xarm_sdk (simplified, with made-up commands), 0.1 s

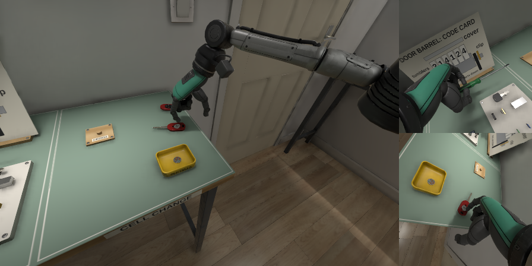R 586 -106 903, 5 -22 -97, 9 97 -22, 47, tips 15 4 123, 15 89 124, 6 43 74, -10 40 66, -22 39 60. L 501 442 971, 4 -29 -96, -98 -17 1, 2, tips 18 -33 107, 19 -57 108, 7 -44 68, -10 -41 61, -20 -38 55. Base. Head -14 27. Camera 202 -21 1188, 71 -21 -67, -23 -97 6
right.set_servo_cartesian([585.8, -105.9, 902.8, -167.3, 3.8, 175.4])
right.set_gripper_position(420)
right.move_thumb(15.0, 4.0, 123.4)
right.move_index(15.1, 89.4, 123.6)
right.move_middle(6.5, 43.4, 73.8)
right.move_ring(-9.9, 40.0, 66.0)
right.move_little(-21.6, 39.5, 59.8)
left.set_servo_cartesian([500.8, 441.5, 970.8, 179.5, -16.8, -79.8])
left.set_gripper_position(19)
left.move_thumb(18.2, -33.4, 106.5)
left.move_index(18.9, -57.3, 108.3)
left.move_middle(6.6, -43.8, 68.4)
left.move_ring(-10.0, -41.2, 60.6)
left.move_little(-20.3, -37.8, 54.9)
base.move(0.0, 0.0, 0.0)
head.move(-13.8, 27.4)

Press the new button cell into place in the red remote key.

right.set_servo_cartesian([585.0, -107.4, 891.5, -167.3, 3.8, 175.4])
right.set_gripper_position(419)
right.move_thumb(15.3, 3.0, 122.8)
right.move_index(14.9, 88.9, 123.6)
right.move_middle(6.5, 43.8, 73.5)
right.move_ring(-9.9, 40.1, 65.8)
right.move_little(-21.2, 39.5, 59.1)
left.set_gripper_position(0)
left.move_thumb(18.8, -42.0, 101.7)
left.move_index(20.3, -48.4, 103.1)
left.move_middle(6.6, -43.7, 69.2)
left.move_ring(-9.6, -41.6, 60.6)
left.move_little(-19.7, -37.7, 54.8)
base.move(0.0, 0.1, 0.0)
